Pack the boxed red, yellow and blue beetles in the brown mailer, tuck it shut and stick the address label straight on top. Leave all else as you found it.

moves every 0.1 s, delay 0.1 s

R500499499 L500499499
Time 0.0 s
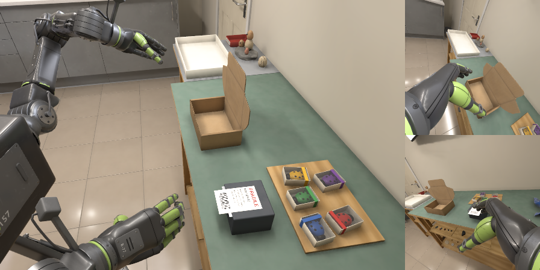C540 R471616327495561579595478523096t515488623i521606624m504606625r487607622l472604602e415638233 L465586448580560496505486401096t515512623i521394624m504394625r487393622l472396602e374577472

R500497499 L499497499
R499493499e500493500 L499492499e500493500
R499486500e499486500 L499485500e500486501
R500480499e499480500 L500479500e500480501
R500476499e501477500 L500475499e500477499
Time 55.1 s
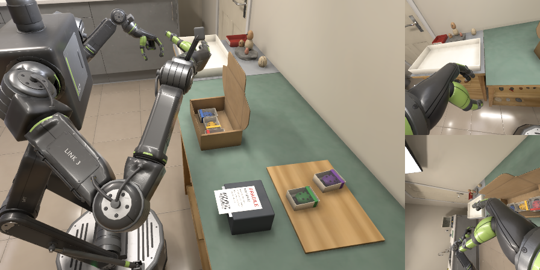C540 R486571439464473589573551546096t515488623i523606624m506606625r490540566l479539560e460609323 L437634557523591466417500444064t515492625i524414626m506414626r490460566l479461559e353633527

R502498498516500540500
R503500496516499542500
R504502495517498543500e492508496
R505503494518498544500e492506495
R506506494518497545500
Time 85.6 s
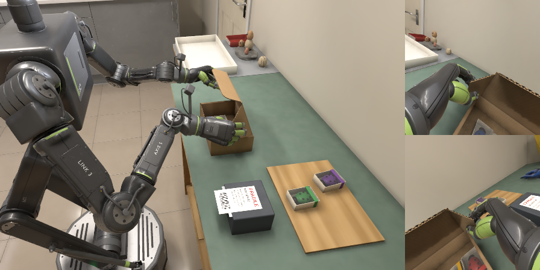C540 R527635419565547559573482433005t515535624i524553625m506557626r490540566l479539560e447638341 L515635489581548467454519413010t515466624i524442625m506441625r490460566l478461560e402642520

R499498500500501501500t500505500i500499500m500495500 L500499499499499501500t500496500i500505500m500505500
R499498503501504502500t500503499i499498499m500499499l500500499 L500498496498496502500t500496500i500505500m500501500
R498497508501507504500t500507497i499496498m500498498r500500498l500501498 L500497492498493503500t500496500i500504500m500499500
R496497513502510505500t501510496i498493497m500496497r500500497l501500497 L500497486497489504500t500498499i499502499m500502499l501500499
R494497518503512504500r500500497l501501497 L500498481496487503500t501494498i499504498m500504499r500500499l501500498
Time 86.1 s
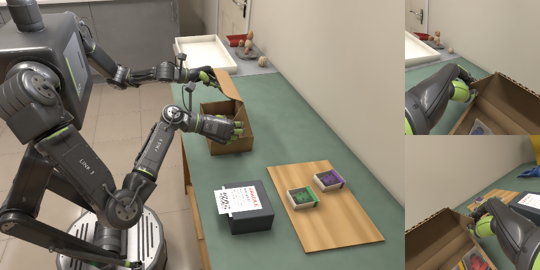C540 R527635421568550555568486428000t515538624i524553625m506553625r490540565l478539558e448640349 L515635487582550472460515410002t515461625i524446627m506445625r490460566l478461560e406645513

R491501518503511499500m500498499r500500497e501508533 L498502479497488498500t501490496i498507497m499506498r500500497l501500497
R489506515503508493500r500500497l501500498e495508520 L494506482499492493500i498509497
R487511509503502488500t499509497m500501500r500500497l500500498 L490511487501497487500r500500497l501500497e483509493
R486515504502498484500t498509497r500500497l500500498 L488516491503502484500i498510496r500500497
R487518499501495482500 L488518496504505483500t498491497r500500497l500500498
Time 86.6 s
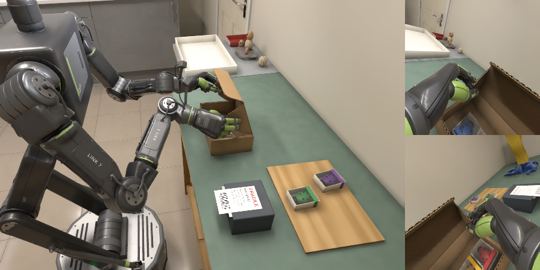C540 R523637426579539547555485418001t518538624i524557627m506552624r490540560l479540555e444645356 L513638481591539485477516404002t517461624i524442627m506447625r490460562l479461556e402650504

R490519497501494483500t497508497m500498499r500501498l500501498 L489519498505507484500r500500497l500500498
R493516497500494487500 L492516499505507487500
R495512499499495491500 L494512499503506491500t498491497r500499497l500499498
R497507500499496495500r499501499l500501498 L497507498
R498504501 L499504497501502499500
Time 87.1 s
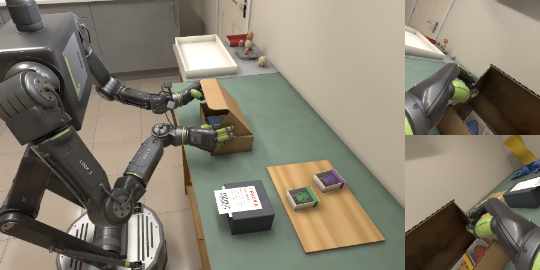C540 R519644424583518552555471422001t517538624i524556626m506552624r490541558l479541552e439646349 L509644481596518479475529408002t516461624i525442626m506447625r491460558l479460553e393651508

Lt498491497r499499499l500499499
Rr500501499
Lt498493498i498508498m500503499
Lt500498499i499503499m500501499r501500500
Lt500501500i500499500m500499500l500501501
Lt500503500i500497500m500497500
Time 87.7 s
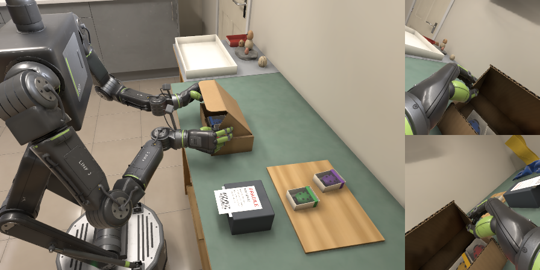C540 R519644424583517553556471422001t516538624i524556626m506552624r490542556l478542551e439646349 L509644481596517479475530408003t516462624i524441627m506447625r491459557l478459552e393651508

Lt500505500i500496499m500495500
Lt500506500i499496499m500492500r499501504l500500503
Lt499504500i499498498
Lr499499505
Li500501499r500500505l500500502
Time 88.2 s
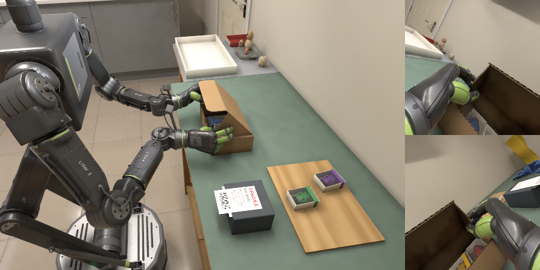C540 R519644424583517553556471422001t516538624i524556626m506552624r490542556l478542551e439646349 L509645480596518478474530408017t515468624i524435625m506438625r490459561l478460555e393651508

Li500502500
L498499500i500503500m501500500r500501503l500500502
L493499500
L487499499r500500501l501500502
L479498500i499503499
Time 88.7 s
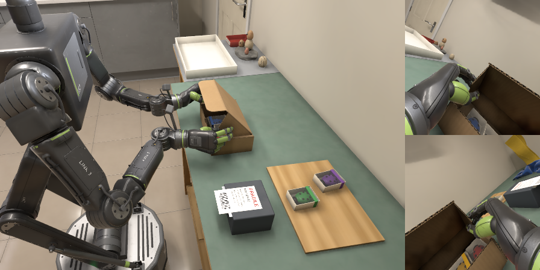C540 R519644424583517553556471422001t516538624i524556626m506552624r490542556l478542551e439646349 L506645480596518478474530408017t515468624i524436625m507438625r490460566l478460558e391651508

L474497503e481497511
L475493512501501500500i500502500l500501501
Rt497508498i497489496r500501500 L480486520502502500500t500507500i500493501m500493500
L488475524505505501500t500519500i500481501m500481500
L495465524509507501500t500528500i500471500m500473500e497473541
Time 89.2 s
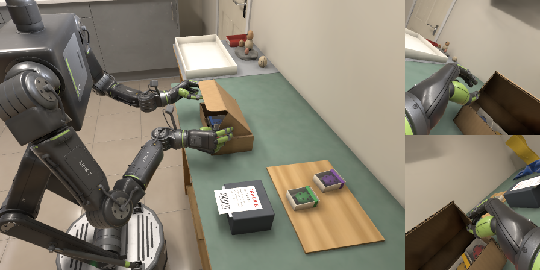C540 R519644424583517553556471422001t516537624i524556626m506551624r490543556l478542551e439646349 L496641486595519477471532410024t515472624i523434625m507433625r490460566l478461560e381645519

L502457518512509502500t500522500m500479500e506468543
L506454509513510503500e514466539
L510454497515511504500e522469531
L513457487516510504500e530473522
L515462476516510505500
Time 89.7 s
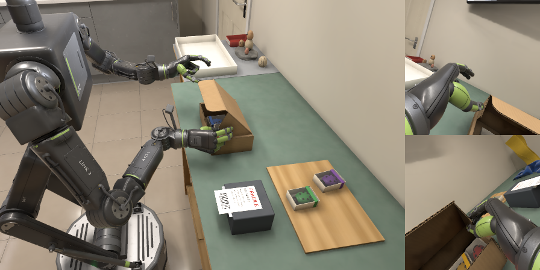C540 R519644424583517553556471422001t516537624i523556626m506552624r490543556l478542551e439646349 L498618490589531466454549426075t515498624i523408625m507408625r490460566l478461560e390629538

L516467468516509505500
L516473460516509506500
L516478455516509507500e554488488
L515484452516508507500e555487482
L514490450516508508500e553488476
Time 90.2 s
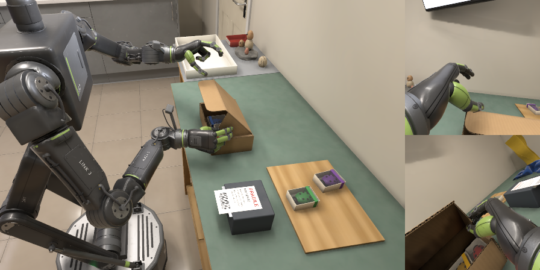C540 R519644424583517553556471422001t516537625i523556626m506552624r490543556l478542551e439646349 L508604471578551464437561451075t515498624i523408625m507408625r490460566l478461560e417622534

Rt498508497m499500500 L511497450515508509500e548488471
L508503450515507509500e544488469
Rm500498499 L505509453514507509500e537489468
L502514458513506509500e529492471
L498518469510505507500
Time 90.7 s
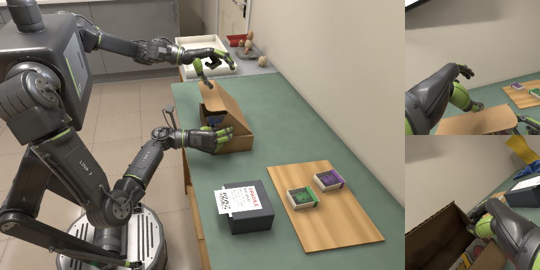C540 R519644424583517553556471422001t516537624i523556626m506551623r490543556l478542551e439646349 L513608443561574472421557479075t515498624i523408625m507408625r490460566l478461560e439617518

L496520480507503505500
Ri498488496 L496517491503502503500
L496513497
L497508501
L498505501
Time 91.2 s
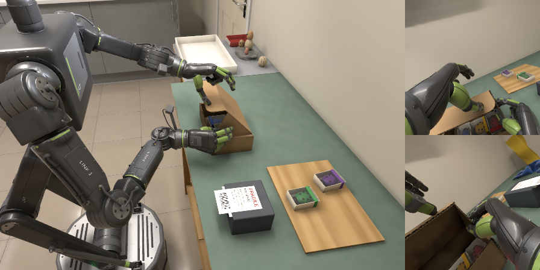C540 R519644424583518553556471422001t515536624i524555626m506550623r490543556l478542551e439646349 L511616437556579475417554486074t515497625i523408625m507408625r490460566l478461560e440619514

hold
L499500500
Lt499502500
Rt498510497i498490496m500500501
Rt498507498i498492497
Rt499502499i499497499m500500499 Lt500503499
Rt500499500i500501500m500501499
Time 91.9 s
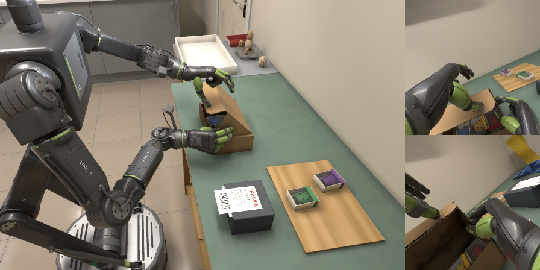C540 R519644424583518553556471422002t515536624i524555626m506550623r490543556l478542551e439646349 L511617437556579475417554485075t515498625i523408625m507408625r490460566l478461560e440619514

Rt500497500i500503500m500503500
Rt500495500i500504500m500506501
Rt500495500i500509499m500508501r500498503l500498504 Lt499501500
Rt500498500i499507498m500507501r500497504l500499503
Ri500503499m500505501r500498506l501498505
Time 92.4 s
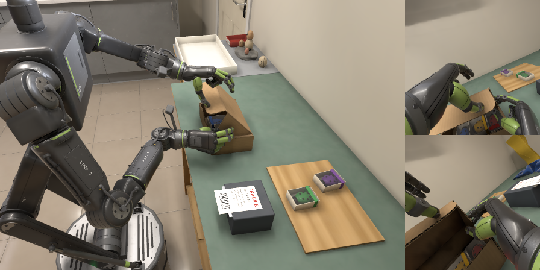C540 R519645425582518554557471423016t515530624i524564625m506559624r490541559l478540553e439646349 L511617438556579475417554485076t515499624i523408625m507408625r490460566l478461560e440619514

Ri500499500m500503501l501499503
Rl500500502
Ri500498500r500500502l500500502
R494499499r500500502
R489499497r500500502l500500502
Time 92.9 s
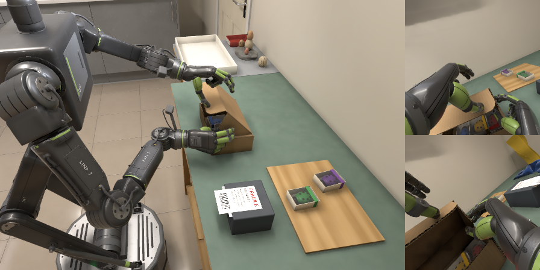C540 R518645424582518554557471423016t515531624i524562625m506562625r490540564l478539558e438646348 L511617438556579475417554485076t515499624i523408625m507408625r490460566l478461560e440619514

R483500494500498500500r500500502l500500502 Lt499500501
R480501492500496501500e493497482
R484501492499492502500l501500501e497491475
R491501492499488504500 Lt499500500
R498500491499484505500
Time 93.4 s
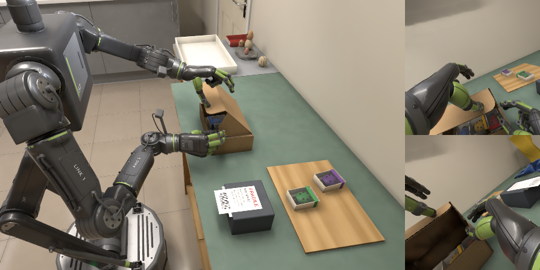C540 R510646421573522565568473432016t515531624i524562625m506562625r490540566l479539560e436643338 L511617437556579475417554485076t515499625i523408625m507408625r490460566l478461560e440619514

R501500491498483505500
R501499493498485504500
R501499495499488503500 Lt500500499
R500499497499492502500e497493488
hold
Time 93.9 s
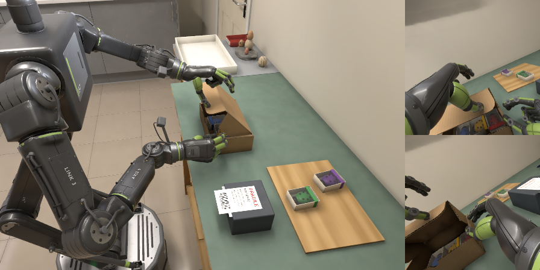C540 R510646418556528578583476449016t515531624i524562625m506562625r490540566l479539560e437634324 L511617437556579475417554485076t515499624i523408625m507408625r490460566l478461560e440619514

R499499501500499500500
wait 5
R498499501
hold
hold
hold
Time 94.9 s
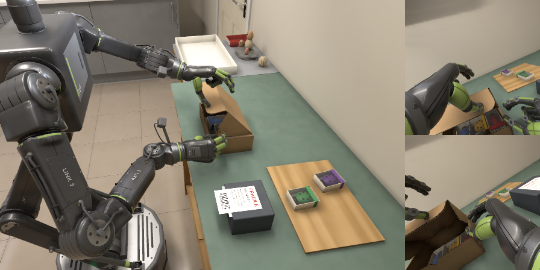C540 R510646418556528578583476450016t515531624i524562625m506562625r490540566l479539560e436634324 L511617437556579475417554485075t515498624i523408625m507408625r490460566l478461560e440619514

R499502502e495505503 L499501501t501501501
R498505502e492508506 L498503501
R498507502e491509506 L498507501500499499500
R498508501500501500500e492508505 L499510501
Re495505504 L501514501
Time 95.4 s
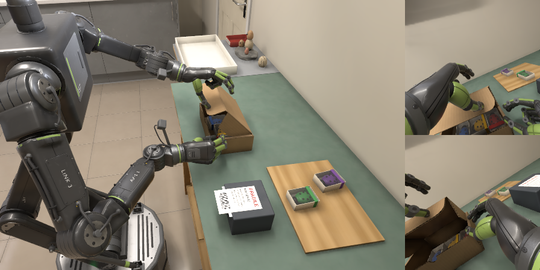C540 R510649419556527578583476449015t517531624i524562625m506562625r490540566l479539560e433638326 L511620438557579476418555485075t516497625i523408625m507408625r490460566l478461560e438621514

R499503500t498500500 L503516501500499499500t500502499
L505518501500500498500
Rt496498500 L506518501501500497500t499501499
Rt495498500 L506517502501500497500e495506502
Rt494498500 L505518502500500497500e494506501
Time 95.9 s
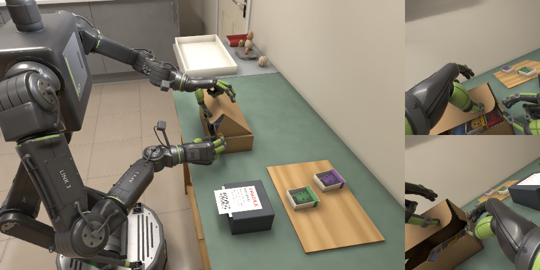C540 R510649419556527578583476449014t518533624i524562625m506562625r490540566l479539560e432638327 L513629438559577476419557485077t516500624i523408625m507408625r490460566l478461560e435625514

Rt493497500 L502518501500500496500t499498500e491509501
L499518501501499496500e490511499
Rt493497500 L496519500501499496500t498498501e489512499
Rt492497500 L495518500501500495500e489511500
L496514500t498497501
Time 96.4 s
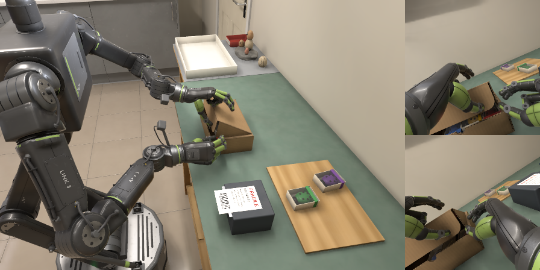C540 R510649419556527578583476449015t517532624i524562625m506562625r490540566l479539560e432638327 L512638438564574477423562486077t516500624i523408625m507408625r490460566l478461560e430630515

Rt491497501 L497509500500500497500t498497500
Rt491496501 L499504500
Lt498497500
Rt491496500 Lt498496500
hold
Lt499497500i500506500m500505500
Rt491496500 L501501501500499500500t499499500
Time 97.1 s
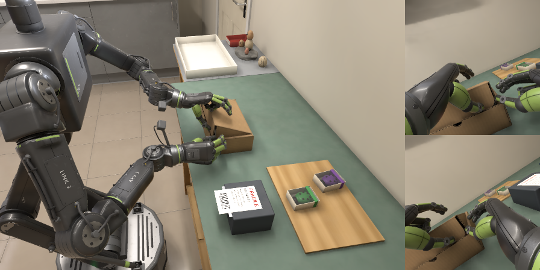C540 R510649419556527578583476449015t516532625i524562625m506562625r490540566l479539560e432638327 L511640438565572477424564486077t515500624i523408625m507409625r490460566l478461560e429631514

Rt490495500 L500501501500499502500t500499500i500506500m500505500
L499502501499500503500i500504500m500505500
L498502501499500503500t500489501i500504500m500503500r500500499l501500499
L497503501499500504500i500502500r500500498l501500498
L496503500499500505500t499488500i500503500m500502499
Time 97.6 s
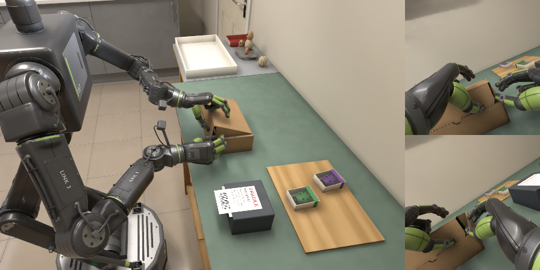C540 R510649419556527578583476449015t516532625i524562625m506562625r490540566l479539560e432638327 L511642438562575477421560485066t516498624i523417625m507416625r490459566l479461559e429631515

R499503499t490495499 L494501500499500506500i500503500r500500498
R499501498 L492501499499500506500t499492500i500503500m500503500
R498496494 L491502499499500507500t500499500i500498500m500499501r500500502l500500502
R497490489t490496500 L489504499499500507500
R498484483 L490508498499500506500t500502500
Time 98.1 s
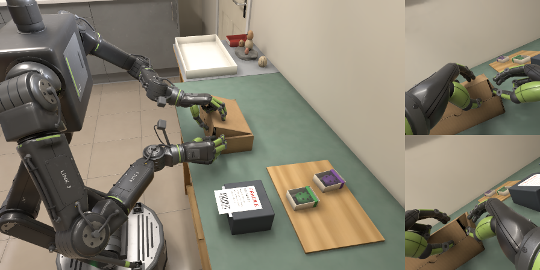C540 R510647418556527578583476449018t512529624i524562625m506562625r490540566l479539560e432637324 L507643437552582475415550484055t515488624i523419625m507418625r490459565l479461559e429631515

R500480480t496499500 L492512498499500505500r500501501e498501501
R502480483t506503500 L493515499499500505500m499504500
R502484487t509504500 L494518499
R501491493 L495522499m499510500
R501497497 L496524499m499514500
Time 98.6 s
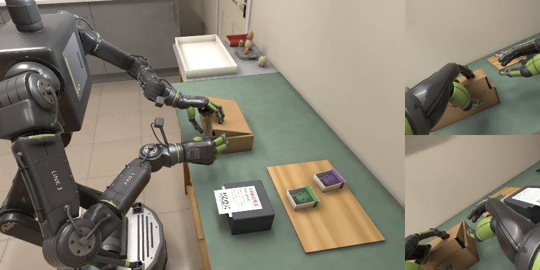C540 R510639409556528578583476449017t513530624i524562625m506562625r490540566l479539560e432630317 L504646437549583474413547483064t515489624i524414625m507407625r490460567l479461560e428632515

L497522500i500505501m498516500r500500499
L498518500499500505500m498518499
L498510500i500507500m498521499
L498502500m498522498
L498499500i499508500m498524498
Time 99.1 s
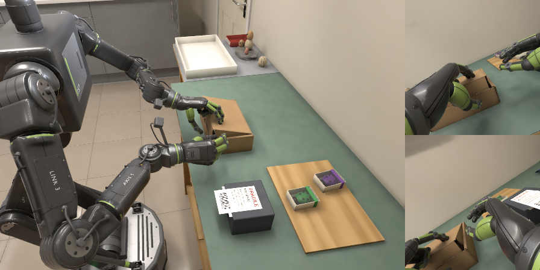C540 R511639409556528578583476449016t514531624i524562625m506562625r490540566l479539560e432630317 L504646437550583475413547484064t515489624i524414625m507408626r490460566l479461560e428632515

L496499499m498524497e504496501
L497502500i500499500
Li500497500
L498505501i500497500
Li500498500m499512498
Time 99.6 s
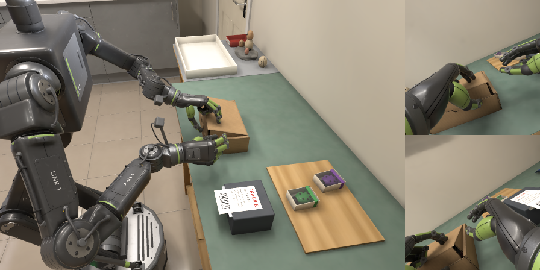C540 R511639409556528578583476449016t515531624i524562625m506562625r490540566l479539560e432630317 L503644436548584474412545484055t515489624i523418626m506421625r490460566l479461560e429630515

R499499502 Lt500505500i500494500m499506499
R496501506500501500500 L497502501t500509500i500490500m499500500
R493504511500502500500e501509510 L498499501500500501500m498497500
R489509519500503500500e500516517 L499494502500501499500m498496500
R488513522500504499500e498520523 L500489502500502496500m499495500
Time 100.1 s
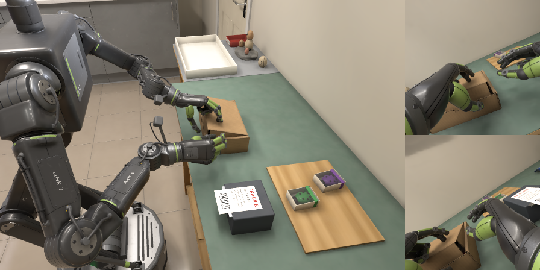C540 R509641413558528577581476447016t515531624i524562625m506562625r490540566l479539560e432634321 L503644436548584474412545484070t515497624i523408626m505418625r490460566l479461560e429630515

R490516519e495519520 L500488502501502492500m501492500
R493517513500501500500e495513514 L500490502501503490500m502493500
R496515506 L501494501501503491500
R498510503 L503497501501502492500m501498500
R499505501 L506500501500501495500
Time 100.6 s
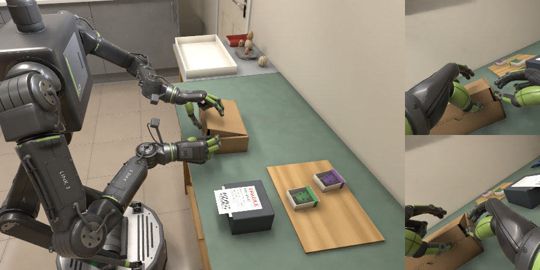C540 R506649419560527575580476445014t516533624i524562625m506562625r490540566l479539560e430640327 L505640437559576474419558489075t515498624i523408626m506409625r490460566l479461560e427630518

Rt499497501 L507501501500500497500
R500501501 L509498502500500498500
Rt497496501 L508495502500500498500
Rt496495501 L508490502
Rt495495501 L506486501
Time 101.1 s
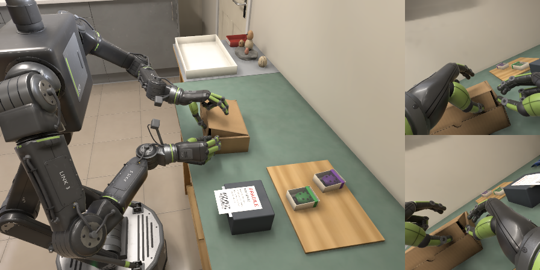C540 R506649419560527575580476445013t518533624i524562625m506562625r490540566l479539560e430640328 L509638438561574473422561490078t515501624i523408626m506409625r490460566l479461560e428629517

L505484501500500500500t500496501
Rt494494501 L506483501t500495501e510489501
L507484501500500501500t499494501
Rt493494501 L507484501500500502500t499492501
L507484501500500502500
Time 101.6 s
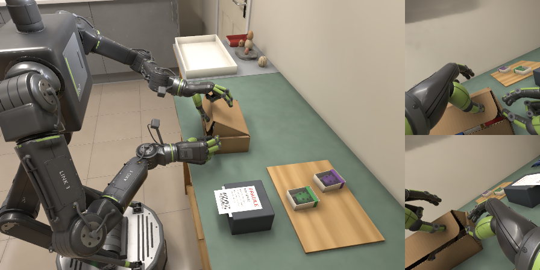C540 R506649419560527575580476445014t517533624i524562625m506562625r490540566l479539560e430640328 L512630438560576473420559490078t515501624i523408626m506409625r490460566l479461560e433624518

Rt493493501 L507485501t499492500
Rt492493501 L507485502500499501500t499493500
L507485502500499501500t499493500
Rt492493501 L505484501500500501500
Rt492493501 L502484501500500501500
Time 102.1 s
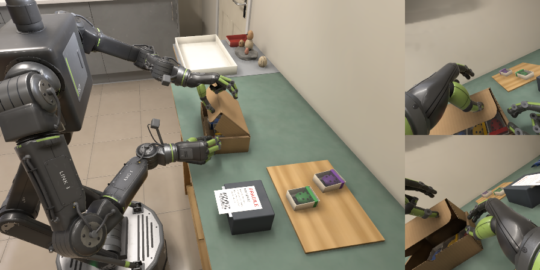C540 R506649419560527575580476444014t516532624i524562625m506562625r490540566l479539560e430640328 L515622438557577473418557489073t515496624i523408626m506409625r490460566l479461560e437620517

Rt491493501 L499483501500500501500t499497500e508489500
Rt491492501 L498483501500500501500e507489501
L497485500500500501500t499499500e506491500
L496487500500500501500t499501500
Rt491492500 L497491500t500504500
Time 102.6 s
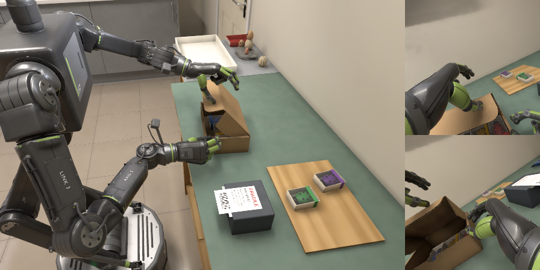C540 R506648419560527575580476444015t516532625i524562625m506562625r490540566l479539560e430640328 L514614438555579473417555489071t514494624i523408626m506409625r490460566l479461560e441615517

L498494500
Lt501503500
Rt490492500
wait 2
L495498501t500488500i500511500m500512500
L490496501
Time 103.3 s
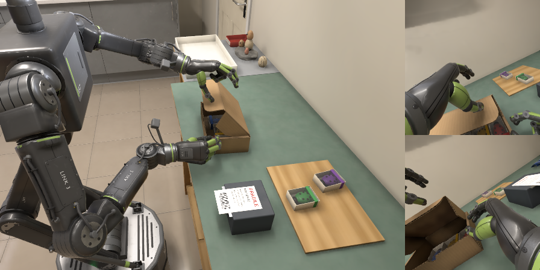C540 R506648419560527575580476444015t516532624i524562625m506562625r490540566l479539560e430640328 L514613438555579473417555489069t515495624i523411626m507412625r490460566l479461560e441614517

L484493501t500489500i500511500m500512500
Rt489492500 L480491502t500490500i500512500m500512500
L478492504500502498500t500490500i500512500m500512500
L478495505500504495500t500491500i500513500m500512500
Rt489492501 L481500508498506492500t500490500i500506500m500505500e480505521
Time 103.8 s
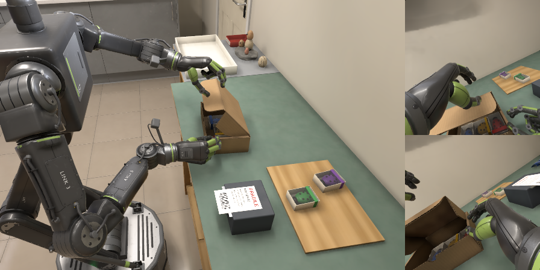C540 R506648419560526575580476444015t515531624i524562625m506562625r490540566l479539560e430640328 L505609439557577472418557491034t515479625i524430626m506431625r490460566l479461560e438615521

L484505510496507490500t500491500i500506500m500505500
Rt489491501 L485509512494507489500t500496499i500504499m500503499
L484512512492506490500t501485495i499512497m499511497r500500498l500500498
L482516511490504491500t500494498i500504499m500503499r500500499l500500499
L479520510489502491500t502483494i499508497m500507497r500500498l500500498
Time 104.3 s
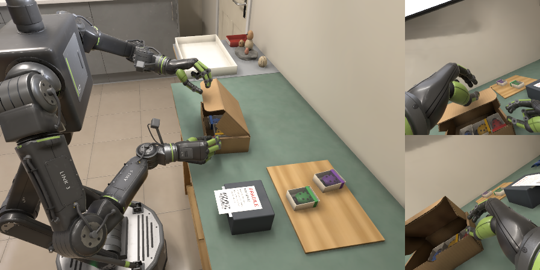C540 R506648419560526575580476444015t515532624i524562625m506562625r490540566l479539560e430640328 L497613444566563459429570493006t516463622i523443624m506442624r490460565l479461559e418623532

L475523509488499492500t500504502i500498501m500498501r500500501l500500501e450527502
L472525507488496495500t500494498i499503499m500504499r500500499l500500499e452527496
L471526504488493497500t499511504i501494502m500494503r500500502l500500502e453527490
L471526503488492498500m500495502e456525485
Rt490490500 L473524501490491499500t499509503e461521483
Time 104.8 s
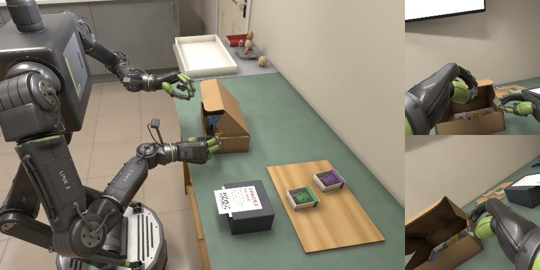C540 R506648419560526575580476444015t515532625i524562625m506562625r490540566l479539560e430640328 L483626448574546451438574474007t516463623i523442624m506441624r490460565l478461559e393637530

L477523500492491500500e468518483
L489520500494493500500e481512486
L502518500496496500500
L512514500498498500500
L518512500498499501500
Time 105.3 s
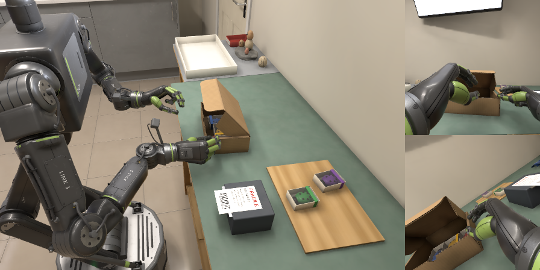C540 R506648419561526575580476444015t515531624i524562625m506562625r490540566l479539560e430640328 L477638448580540455442570458015t515468624i524439625m506438625r490460566l478461560e384643523

L521509498497499502500
L522506497496498502500
L522504497496498502500
L521504496495497502500e516506487
L521503495494496501500
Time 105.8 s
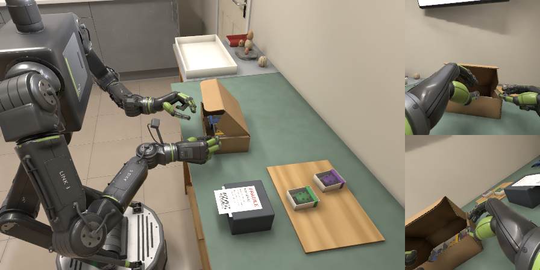C540 R506648419561526575580476444016t515531624i524562625m506562625r490540566l479539560e430640328 L488642447580539455441565452015t515468624i524439625m506438625r490460566l478461560e391647517

L522502495494495501500
L522501495495494500500
L521500495495493501500
L521502495497494504500
L521504496498496506500
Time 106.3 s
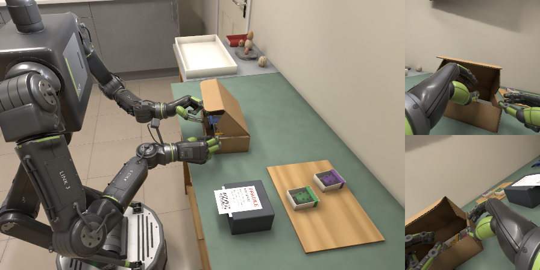C540 R506648419560526575580476444016t515531624i524562625m506562625r490540566l479539560e430640328 L500643444584536460446558439015t515468624i524439625m506438625r490460566l478461560e399651505

L522505498500497509500e520499488
L522506499501497511500e522497490
L521505498501497512500e522496489
L521506498501497512500
L520506497502498512500
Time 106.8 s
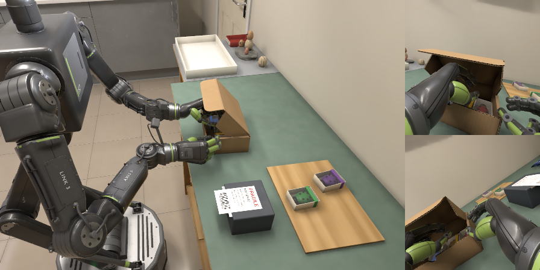C540 R506648419560526575580476444016t515531624i524562625m506562625r490540566l479539560e430640328 L512647443578551465440548436015t515468624i524439625m506438625r490460566l478461560e410649499

L518507497504498512500
L514508495507499512500
Rt491492500 L509510492510501512500
L505510490512502511500
Rt491492501 L503510490512502510500e517492492
